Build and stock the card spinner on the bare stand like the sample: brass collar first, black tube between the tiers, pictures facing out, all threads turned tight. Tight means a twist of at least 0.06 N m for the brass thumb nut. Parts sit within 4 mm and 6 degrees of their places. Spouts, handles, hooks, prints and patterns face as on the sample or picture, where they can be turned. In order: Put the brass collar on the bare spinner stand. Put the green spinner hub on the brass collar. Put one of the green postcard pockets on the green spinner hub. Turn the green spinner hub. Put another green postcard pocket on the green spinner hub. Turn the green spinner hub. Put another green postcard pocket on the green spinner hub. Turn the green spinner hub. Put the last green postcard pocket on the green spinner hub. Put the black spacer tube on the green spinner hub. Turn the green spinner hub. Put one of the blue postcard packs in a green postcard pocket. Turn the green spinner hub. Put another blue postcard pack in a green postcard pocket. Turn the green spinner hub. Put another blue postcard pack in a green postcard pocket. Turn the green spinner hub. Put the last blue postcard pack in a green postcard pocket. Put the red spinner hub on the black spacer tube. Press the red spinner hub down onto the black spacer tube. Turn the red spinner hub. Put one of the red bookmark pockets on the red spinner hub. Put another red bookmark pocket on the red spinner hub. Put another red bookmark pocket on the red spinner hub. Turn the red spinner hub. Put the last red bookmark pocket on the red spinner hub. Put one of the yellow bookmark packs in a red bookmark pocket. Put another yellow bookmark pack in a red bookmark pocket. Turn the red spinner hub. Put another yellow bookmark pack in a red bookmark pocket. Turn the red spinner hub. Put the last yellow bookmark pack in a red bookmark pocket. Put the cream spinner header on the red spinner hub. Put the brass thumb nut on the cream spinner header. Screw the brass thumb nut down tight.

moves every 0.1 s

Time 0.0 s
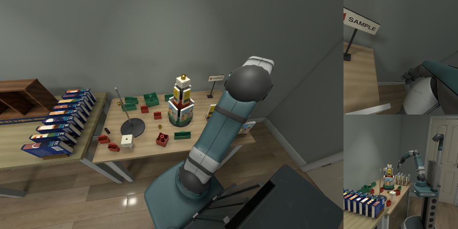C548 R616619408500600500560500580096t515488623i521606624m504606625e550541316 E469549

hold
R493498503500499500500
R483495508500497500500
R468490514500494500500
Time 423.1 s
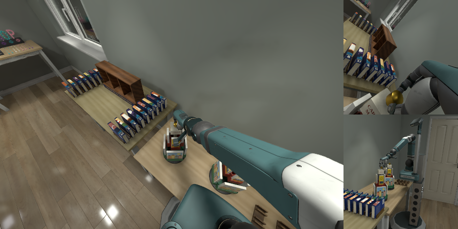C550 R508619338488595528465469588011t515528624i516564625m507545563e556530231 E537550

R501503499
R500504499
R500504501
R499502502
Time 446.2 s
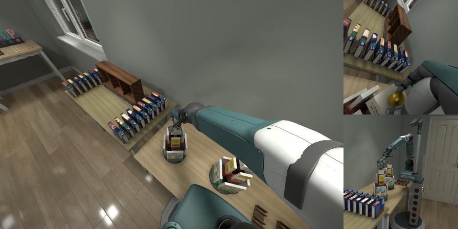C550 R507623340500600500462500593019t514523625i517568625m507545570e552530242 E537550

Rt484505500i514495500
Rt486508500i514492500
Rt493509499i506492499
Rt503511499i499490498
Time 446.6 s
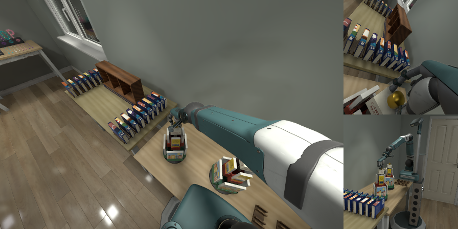C550 R507623340500600500462500593006t499531625i531559625m507545570e552530242 E537550

Rt509512499i493488497
Rt511507500
Ri494492498
Rt510507499i494493497
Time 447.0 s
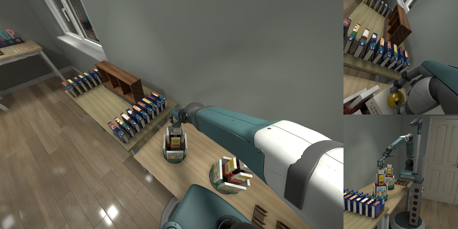C550 R507623340500600500462500593005t503532625i528558626m507545570e552530242 E537550

R500501500t510507498i494492496
Rt511508498i494492496
Rt512509497i494492496
Rt512510497i493492496
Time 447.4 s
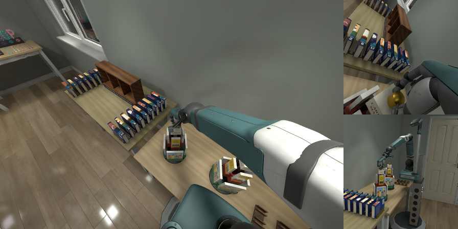C550 R507623340500600500462500593009t507529625i522561625m507545570e552530242 E537550

Rt512511497i494491496
Rt511512497
Rt507500500i497501500
Rt507497500i498503500
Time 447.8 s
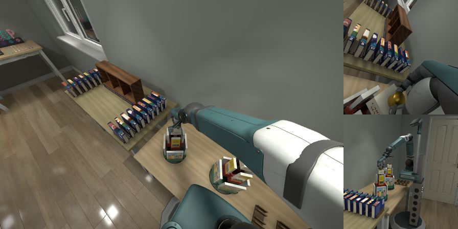C550 R507623340500600500462500592013t513526625i516564625m507545570e552530242 E537550

R502500500500500500500t506495500i498505500
Rt500497500i500503500
Rt492499500i507501500
Rt485503500i513497500
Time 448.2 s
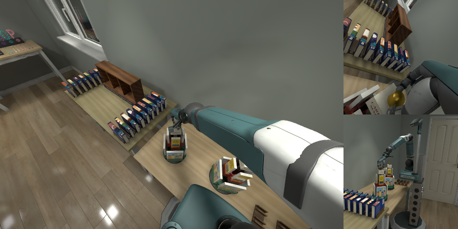C550 R507623340500600500462500592018t511523625i520567625m507545570e552530242 E537550

Rt484507500i515493500
Rt490509500i509492500
Rt499510500i501491499
Rt507512499i495489498
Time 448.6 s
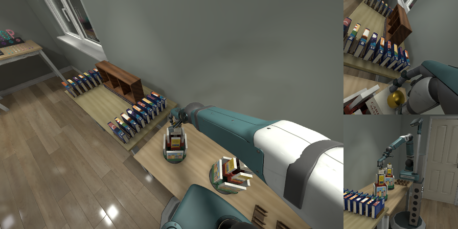C550 R507623340500600500462500592003t500533625i530557625m507545570e552530242 E537550

Rt510512499i493489497
Rt510506499i494492497
Rt510506499
Rt511506499i494492497
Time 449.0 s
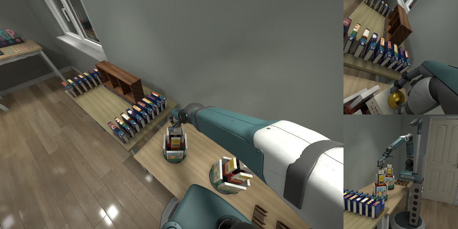C550 R507623340500600500462500592003t501533624i527557625m507545570e552530242 E537550

Rt513506499i494493497
R501499500t514507498i493493496
Rt516507498i494493496
Rt518507499i494493497
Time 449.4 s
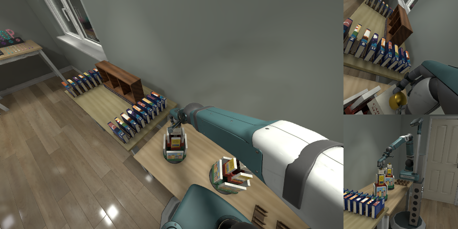C550 R506624340500600500461500592005t499532622i521558624m507545570e552530242 E537550

Rt519508499i495493497
Rt520509499
Rt518506500i498495498
Rt518499501i497502500
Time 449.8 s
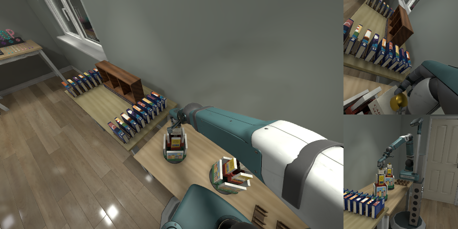C550 R506624340500600500461500592008t498529622i518559624m507545570e552530242 E537550

Rt519493502i497509501
hold
Rt506497501
Rt500498500
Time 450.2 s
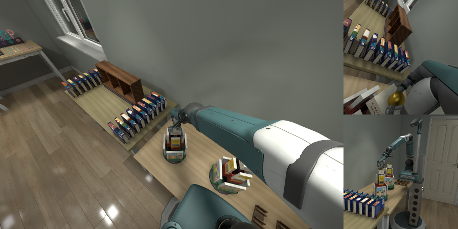C550 R507623340500600500462500592019t517523624i515567625m507545570e552530242 E537550

hold
Rt501500500
Rt500501500i500501500m500499501
Rt499502500i500502500m499499504
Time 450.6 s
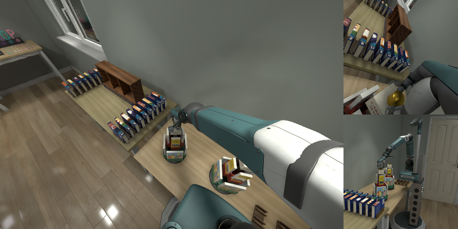C550 R507623340500600500462500592018t516523624i515568625m507544571e552530242 E537550

hold
Rt499494500i500508500
Rm500500501
Rt500495500
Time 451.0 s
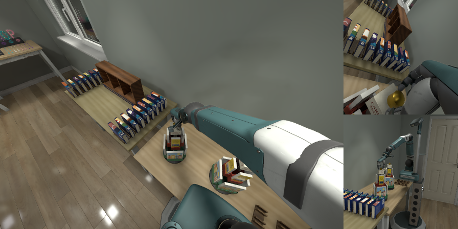C550 R507623340500600500462500592026t515518624i515575625m506544574e552530242 E537550

hold
R500496500
R500486500
R497474499499499499500
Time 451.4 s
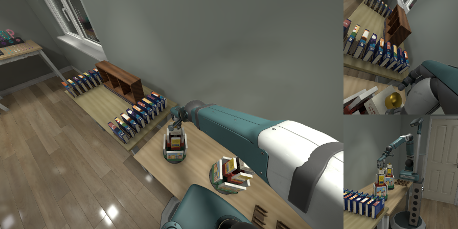C550 R507620340500600500462500592027t515518624i515576625m506544574e552530241 E537550

R488464498494497497500
R479462496489495496500
R474468497487494494500
R475477496488495494500
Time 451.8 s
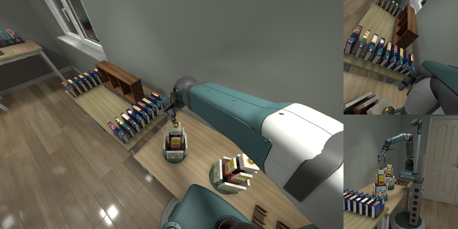C550 R499605338507599486456516588028t515518624i515576625m506544574e551530243 E537550

R481484496490496496500
R488490496494498497500
R495495497497499499500
hold
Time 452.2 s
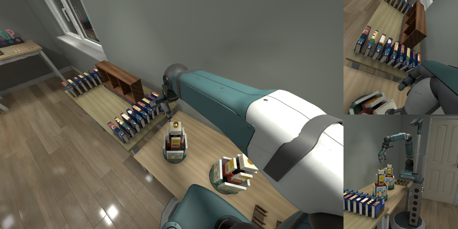C550 R495602337512597478454525585028t515518624i515576625m506544574e548531248 E537550

hold
R499500500
hold
hold
hold
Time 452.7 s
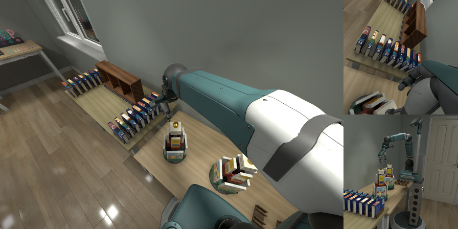C550 R495602337511597478454524585028t515518624i515576625m506544574e548531248 E537550

hold
hold
hold
hold
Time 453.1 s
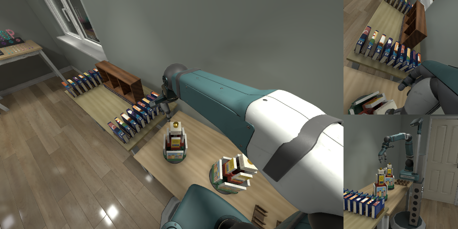C550 R495602337511597478454524585028t515518624i515576625m506544574e548531248 E537550

hold
hold
hold
hold
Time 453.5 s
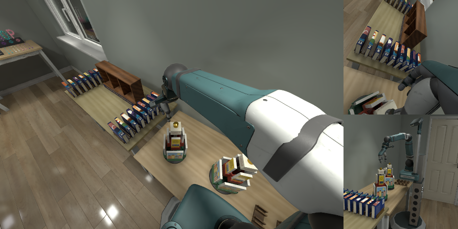C550 R495602337511597478454524585028t515518624i515576625m506544574e548531248 E537550

done
